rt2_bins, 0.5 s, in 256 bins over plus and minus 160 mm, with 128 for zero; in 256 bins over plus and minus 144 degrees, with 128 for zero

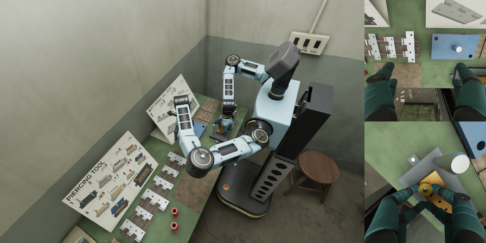R 262 8 68, 0 0 -100, 79 -61 0, 19, tips 19 -17 131, 19 18 131, -19 6 128, -19 -5 128. L 424 237 221, 0 0 -100, 0 -100 0, 112, tips 19 66 131, 19 -66 131, -19 -66 131, -19 66 131. Base. Camera 84 742 1002, 37 -54 -75, -87 -49 -8

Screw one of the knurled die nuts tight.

0 126 144 128 128 128 72 248 128 133 122 128 120 117 128 121 120 128 135 119 128 128 128 128 128 128 0 128 128 128 128 128 128 128 128 128 128 128 128 128 128 128
